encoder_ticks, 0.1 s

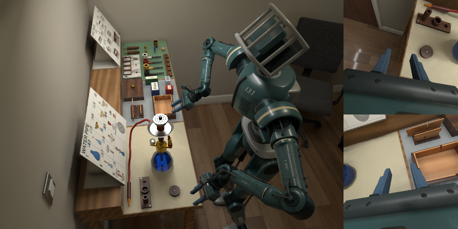R joints 45 69 -91 136 -10 -69 -84, 399 -254 138, 80 -4 -60, -5 -100 0, 44. L joints 68 82 -109 135 12 -55 -93, 382 313 134, 64 3 -77, 5 -100 0, 44. Torso joints 482. Base. Camera 563 926 1291, -9 -70 -71, -99 13 0
2556,2836,1009,3592,1932,1260,1094,44,2826,2981,810,3588,2188,1423,994,44,482,0,0,2048

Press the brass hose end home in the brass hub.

2590,2949,1027,3593,2085,1368,1036,43,2826,2980,810,3588,2188,1422,994,44,482,0,0,2048
